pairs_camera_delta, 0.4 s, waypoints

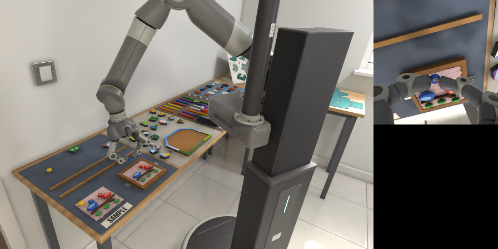R -225 136 963, 15 90 41, 76 -36 53, 11, tips 0 -19 158, 30 115 164, 0 15 160, -30 116 164. Base. Camera 1414, 4 -89 -45

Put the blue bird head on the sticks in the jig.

position x=+25 y=+30 z=-32 rotation rx=+0.2 ry=+6.6 rz=+2.9 grip=-3 thumb thumb_x=+0 thumb_y=+1 thumb_z=-1 index index_x=+0 index_y=+0 index_z=+0 middle middle_x=+0 middle_y=-1 middle_z=-1 ring ring_x=+0 ring_y=+4 ring_z=-3
